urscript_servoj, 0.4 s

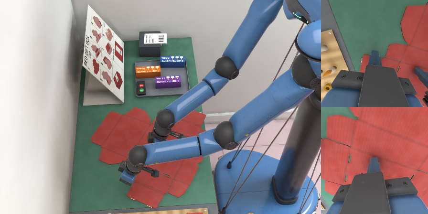R joints -34 29 52 -8 -70 35, 559 69 19, 22 0 -97, 0 -100 0, 0. L joints 4 32 53 9 -69 -30, 678 224 58, 28 -13 -95, -41 -91 0, 0. Torso joints 759. Base. Camera 549 1071 1529, -1 -64 -77, -100 5 -3
servoj([-0.5860, 0.5039, 0.9069, -0.1334, -1.2274, 0.6162]) # right
rq_move(255) # right
servoj([0.0681, 0.5555, 0.9274, 0.1572, -1.2053, -0.5226]) # left
rq_move(255) # left
set_torso([0.759])
set_base([0.000, 0.000, 0.0000])

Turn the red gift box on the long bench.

servoj([-0.5863, 0.5060, 0.8925, -0.1357, -1.2129, 0.6185]) # right
servoj([0.0775, 0.6554, 0.6125, 0.2050, -1.0134, -0.6701]) # left
set_base([0.000, 0.000, -0.0003])
